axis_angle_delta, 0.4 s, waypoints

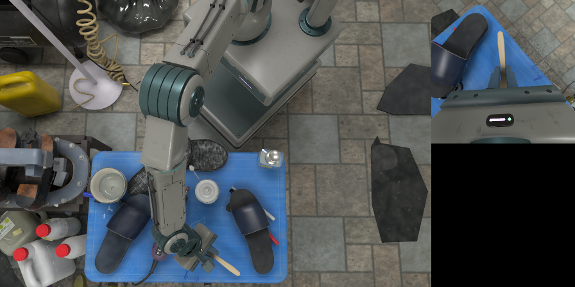R 573 405 59, -8 53 -85, 99 16 0, 13. Camera 475 314 1075, -13 -12 -98, -71 70 0

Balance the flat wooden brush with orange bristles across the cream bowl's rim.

position: 4.5 -10.9 8.0; rotation: 0.00 -0.01 -1.00 25.6; gripper: 0.0
